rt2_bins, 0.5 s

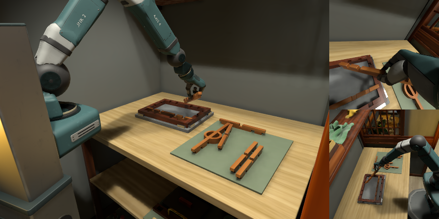R 573 -278 148, 29 27 -92, 46 -88 -12, 2, tips 15 35 124, 16 59 125, 6 45 62. Base. Camera -347 -526 452, 86 37 -36, 38 -92 -3

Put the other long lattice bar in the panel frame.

0 177 178 144 100 136 190 255 128 128 128 128 128 128 128 128 128 128 128 128
